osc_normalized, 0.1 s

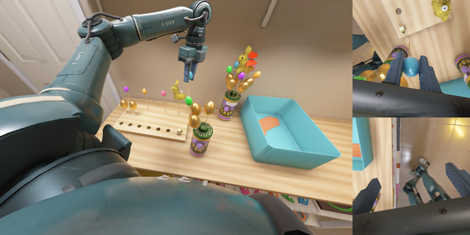R 409 -378 484, -1 0 -100, -70 -72 1, 110. L 507 291 352, -10 2 -99, 98 -17 -11, 25. Base. Head 37 46. Camera 94 48 599, 56 42 -72, 60 -80 0

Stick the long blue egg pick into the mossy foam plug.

[0.000, 0.000, 0.000, 0.000, 0.000, 0.000, -1.00, -0.046, -0.131, 0.029, -0.008, 0.012, -0.002, 0.60, 0.000, 0.000, 0.000, 0.000, 0.000]
